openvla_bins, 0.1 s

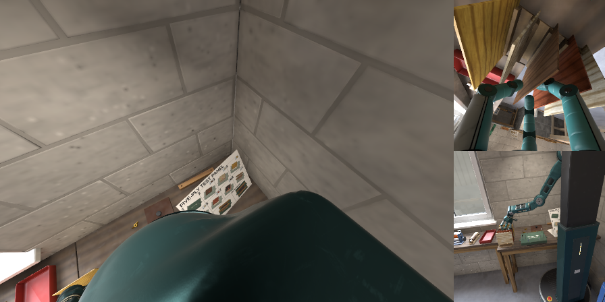R -570 604 581, -38 73 57, 55 67 -49, 26, tips 0 -21 152, 18 10 153, -18 11 153. Base. Camera 968, 0 -55 -83

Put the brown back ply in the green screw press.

128 128 128 128 128 128 26 128 129 128 127 128 128 129 128 128 128 128 128
